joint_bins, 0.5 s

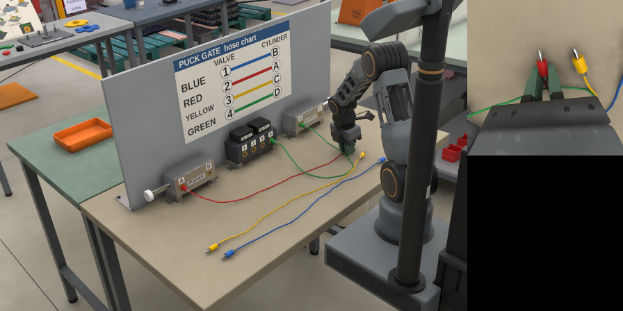R joints 26 25 113 -13 40 81, 428 -214 15, -2 -16 -99, -99 12 0, 14. Torso joints 493. Base. Camera -538 1022 911, 69 -53 -50, -64 -76 -9

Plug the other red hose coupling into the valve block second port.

126 121 127 129 135 125 0 128 128 128 128
